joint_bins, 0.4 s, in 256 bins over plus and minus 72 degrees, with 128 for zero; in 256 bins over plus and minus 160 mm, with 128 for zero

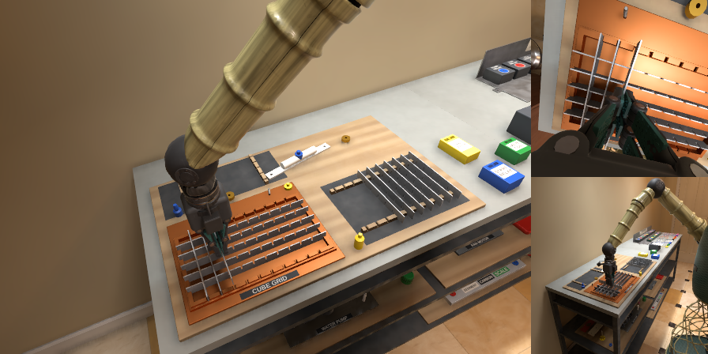R joints 134 -3 28 98 -28 -42 65, 736 44 935, 1 0 -100, -37 -93 0, 1. Torso joints 619. Base. Camera 340 217 1490, 57 -47 -68, -69 -71 -9

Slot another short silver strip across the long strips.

127 126 126 129 127 133 129 0 128 128 128 128
